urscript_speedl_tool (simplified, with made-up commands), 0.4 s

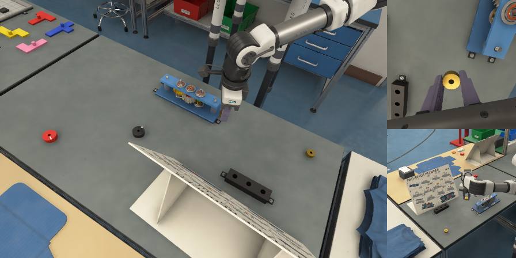R 142 553 498, -1 100 -1, 8 1 100, 27. Base. Camera 662, 7 79 61, 100 -9 0

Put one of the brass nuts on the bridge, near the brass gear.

speedl(in_tool([0.039, 0.188, -0.035, 0.00, -0.02, -0.68]), a=5)
rq_move(255)
set_base([0.000, 0.000, 0.000])
